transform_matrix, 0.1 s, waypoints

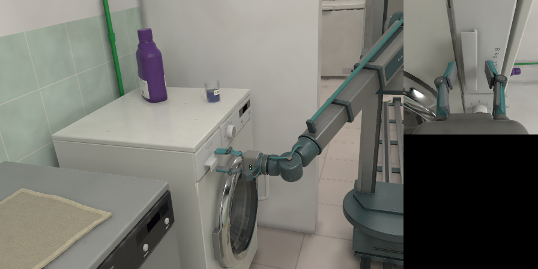R 679 -556 756, 1 -100 0, 0 0 100, 52. Base. Camera 1729 -109 1323, -83 -40 -38, -39 91 -10
matrix: 1.000 0.003 0.013 0.679 0.013 -0.004 -1.000 -0.556 -0.003 1.000 -0.004 0.756; gripper: 0.052
base: 0.000 0.000 0.000

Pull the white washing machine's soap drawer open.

matrix: 1.000 0.001 0.014 0.680 0.014 0.000 -1.000 -0.569 -0.001 1.000 0.000 0.756
